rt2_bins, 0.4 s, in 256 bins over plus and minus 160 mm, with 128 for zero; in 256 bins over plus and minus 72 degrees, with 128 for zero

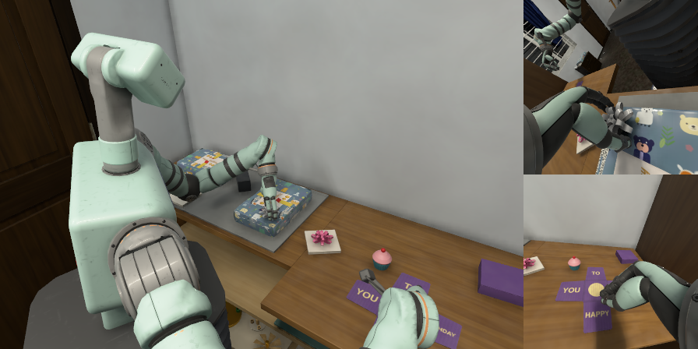R 474 -302 160, 0 56 -83, 100 -1 0, 0, tips 10 33 104, 18 39 104, 3 41 105. L 428 197 84, 0 0 -100, 21 98 0, 58, tips 13 -5 104, 18 -74 105, 4 -75 105. Base. Camera 62 -640 750, 33 80 -50, 91 -41 -5

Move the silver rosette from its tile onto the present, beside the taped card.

0 128 128 128 128 128 128 254 128 128 128 128 128 128 128 128 128 128 128 121 128 127 128 82 128 127 128 128 128 128 128 128 128 128 128 128
